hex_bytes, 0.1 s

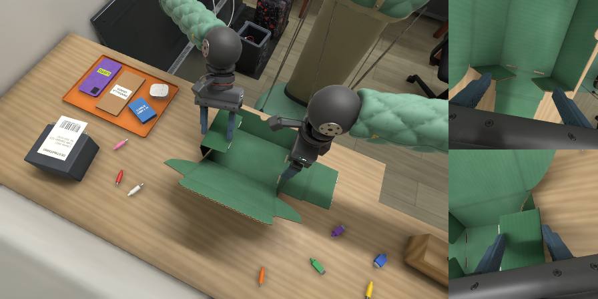R 14 585 319, -2 82 -57, -94 18 29, 60. L 205 571 247, -4 100 0, 39 1 92, 100. Base. Camera 677, 5 91 42, 100 -6 0

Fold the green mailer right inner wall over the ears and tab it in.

8017FB8008008008007417EE805801800800800167800800800
